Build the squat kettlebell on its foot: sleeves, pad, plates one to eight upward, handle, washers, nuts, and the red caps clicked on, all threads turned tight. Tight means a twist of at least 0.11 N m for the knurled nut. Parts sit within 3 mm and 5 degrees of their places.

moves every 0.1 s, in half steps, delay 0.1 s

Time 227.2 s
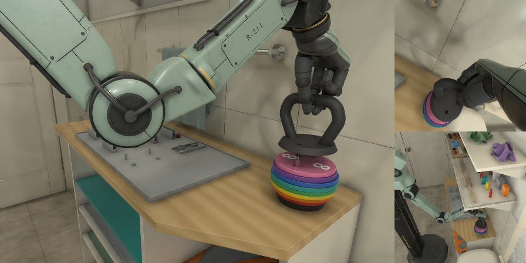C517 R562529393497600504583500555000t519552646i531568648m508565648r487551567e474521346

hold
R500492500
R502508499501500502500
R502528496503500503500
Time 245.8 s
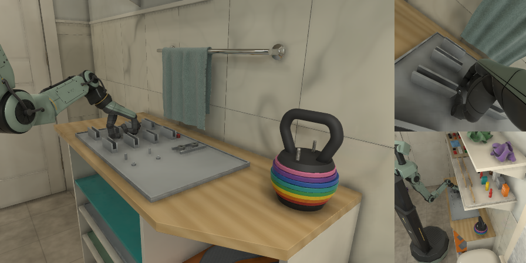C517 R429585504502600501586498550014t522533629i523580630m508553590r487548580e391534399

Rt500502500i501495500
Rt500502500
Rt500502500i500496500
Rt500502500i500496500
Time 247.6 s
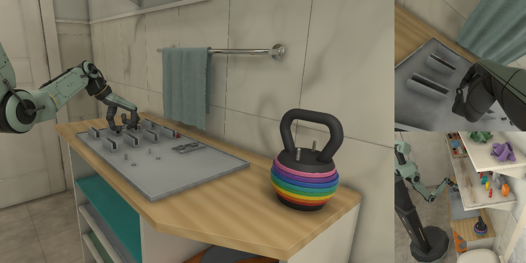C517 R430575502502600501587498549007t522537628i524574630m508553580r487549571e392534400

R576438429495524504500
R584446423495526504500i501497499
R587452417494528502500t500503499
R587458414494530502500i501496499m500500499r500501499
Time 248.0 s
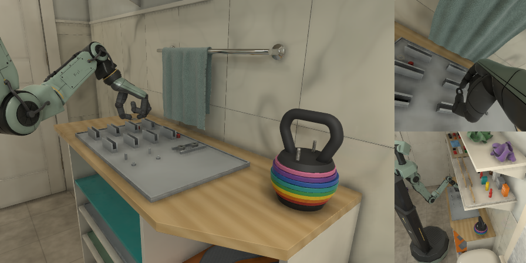C517 R445561488499600499594501533007t522537628i524574630m508553582r487549573e395535397

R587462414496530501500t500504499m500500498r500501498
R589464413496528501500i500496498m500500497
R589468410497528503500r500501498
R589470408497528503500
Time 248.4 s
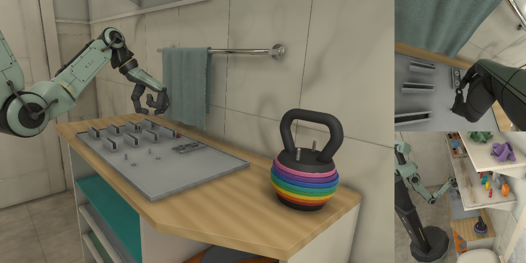C517 R467552467496600498599504509007t522537629i524573631m508553579r487550571e403534395

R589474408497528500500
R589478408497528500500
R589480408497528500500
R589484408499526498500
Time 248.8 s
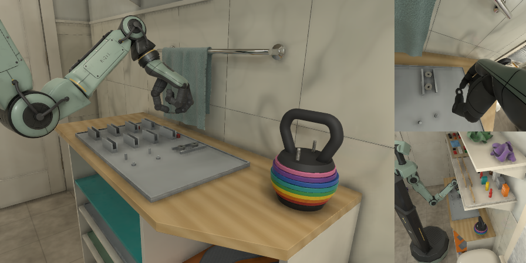C517 R486546446494600498599506488007t522537629i524573631m508553579r487551570e411533393

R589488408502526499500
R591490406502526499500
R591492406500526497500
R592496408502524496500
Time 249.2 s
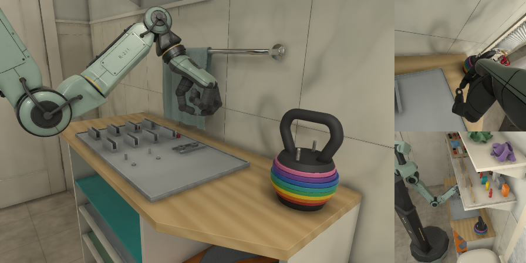C517 R506544426493600501595507469007t522537629i524573631m508553579r487551570e421531390

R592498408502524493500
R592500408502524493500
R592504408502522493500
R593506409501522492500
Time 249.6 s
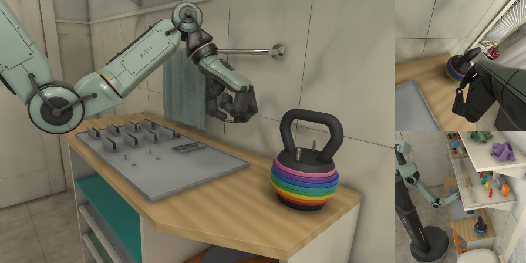C517 R523543408496600504589505455007t522537629i524573631m508553579r487551570e429528387

R593510412501522489500
R594514416501520489500
R586520431502518490500
R573524453501514492500
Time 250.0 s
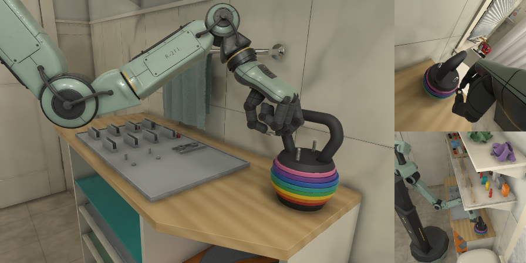C517 R544546389502600506581502441007t522537629i524573631m508553579r487551570e440524382

R549520474499508493500
R521510490
hold
hold
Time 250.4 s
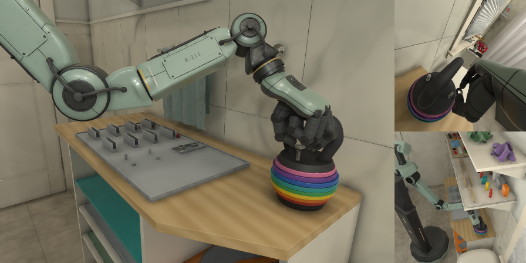C517 R555549383506600506577499436007t522537629i524573631m508553579r487551570e446520380

Rt500503499i500498499m500500501r500499501
R504502507m500500502r500499502
R504506520
R503506521m500500502r500499502
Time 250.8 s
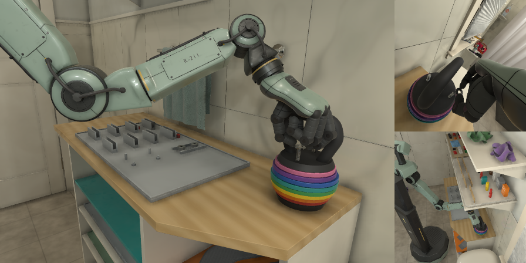C517 R556550384507600506577498436007t522537629i524573631m508553580r487550571e445520381

R501506510
R500506503
R500508500
R500506500
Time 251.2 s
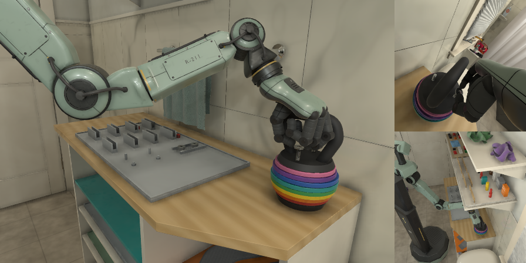C517 R556551386507600506577498436007t522537629i524573631m508553581r487549572e445520381

hold
hold
hold
R499512498
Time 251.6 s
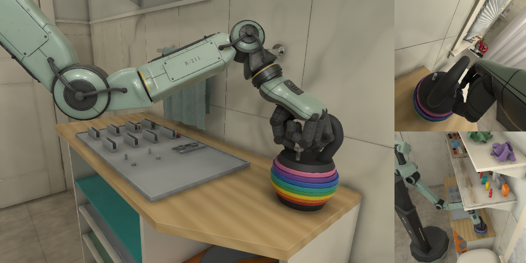C517 R556552386507600506577498436007t522537629i524573631m508553581r487549572e445520381

R499524498
R500528500
R500526500
R500516500
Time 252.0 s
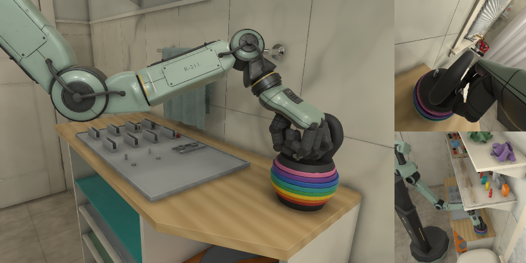C517 R556557386507600506577498436007t522537629i524573631m508553581r487549572e444521381

hold
hold
Rt500502499m500500501
Rt500501500i500499500m500500501
Rt500499500i500501500m500500499
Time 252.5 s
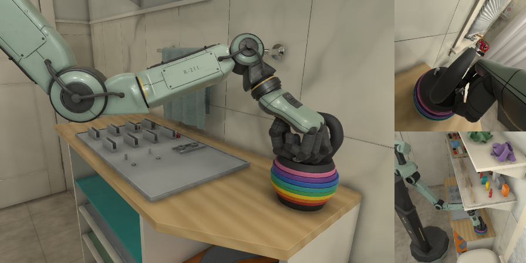C517 R556558386507600506577498436007t522537629i524573631m508553582r487549572e444521381

Rm500500499
Rt500498500i500502500
Rt500497500i499504500m500500503r500500502
Rt500494500i499507500m500499505r500499504
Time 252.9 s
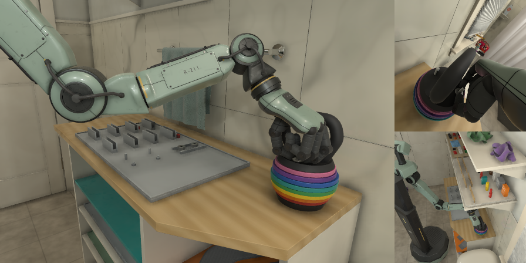C517 R556558386507600506577498436009t522536629i524575631m508553581r487549573e444521381

Rt500491500i499509500m500500506r500499505
Rt500490500i499511500m500500505r500499505
Rt498489505i498511503r500500503
Rt497489511i497511509m500500502r500500502
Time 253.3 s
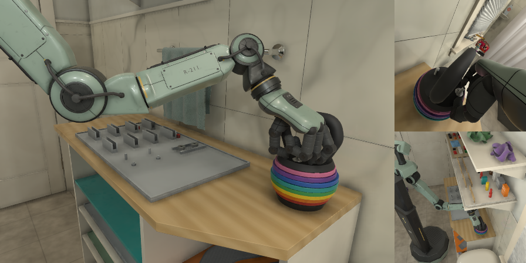C517 R556558386507600506577498436027t522525630i522588631m508553588r487548579e444521381

Rt497487516i497510513
Rt500488513
Rt500488508i499505506
Rt498489503i500501502
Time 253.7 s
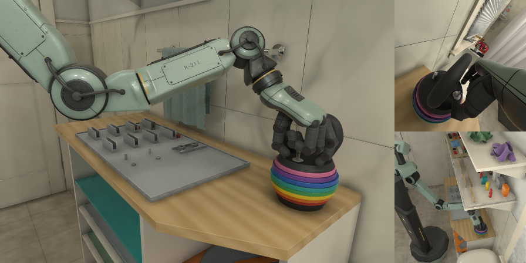C517 R557554385508600506577498436032t520524642i519599645m508553589r487548580e445520381

Rt498488501i501500500
R493526504t495490499
R493504504t495489499i501498499
R491476502t494488499
